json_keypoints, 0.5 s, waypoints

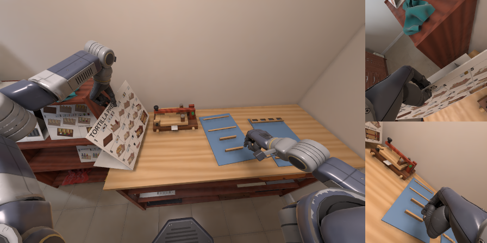R 403 -329 220, 20 2 -98, 97 9 20, 0, tips 21 44 80, 17 48 124, 6 44 75, -10 40 66, -22 38 59. L 616 289 333, -2 -26 -97, -7 -96 26, 0, tips 15 -39 124, 25 -51 126, 4 -52 125, -10 -42 56, -22 -42 51. Base. Camera 116 -8 702, 69 -6 -72, -9 -100 0
{"right": {"points": [378.5, -331.5, 337.4, 393.3, -330.3, 217.9, 412.8, -328.6, 222.0], "thumb": [21.0, 44.3, 80.4], "index": [17.2, 47.7, 124.5], "middle": [6.0, 43.6, 74.6], "ring": [-10.1, 40.5, 66.3], "little": [-22.0, 38.5, 59.5]}, "left": {"points": [618.3, 320.4, 448.6, 615.1, 279.8, 335.3, 616.5, 299.0, 330.1], "thumb": [15.1, -39.4, 123.9], "index": [24.7, -50.8, 125.6], "middle": [4.4, -51.8, 124.7], "ring": [-10.0, -42.1, 56.2], "little": [-21.8, -42.1, 50.6]}, "base": [0.0, 0.0, 0.000]}

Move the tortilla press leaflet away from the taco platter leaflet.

{"right": {"points": [377.3, -331.0, 337.9, 392.2, -329.9, 218.4, 411.7, -328.2, 222.5], "thumb": [21.0, 43.8, 80.5], "index": [17.6, 47.9, 124.3], "middle": [5.8, 43.9, 73.8], "ring": [-10.2, 39.9, 66.8], "little": [-22.0, 38.5, 59.4]}, "left": {"points": [503.5, 314.6, 469.4, 496.5, 274.5, 356.1, 500.0, 293.5, 350.9], "thumb": [19.3, -70.5, 107.8], "index": [18.7, -33.8, 116.6], "middle": [5.1, -37.7, 116.5], "ring": [-10.0, -43.1, 55.2], "little": [-21.0, -41.4, 51.2]}, "base": [-0.1, 0.0, 0.000]}
